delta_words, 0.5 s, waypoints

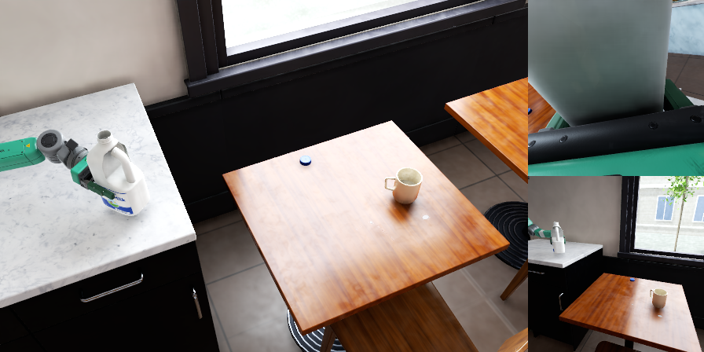R -400 920 872, 88 17 -45, -46 -1 -89, 90. Base. Camera 1969, -2 72 69, 100 3 0

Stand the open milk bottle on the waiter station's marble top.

R right 2 down 17 away 1 tipaway 0 close 10 B500500500
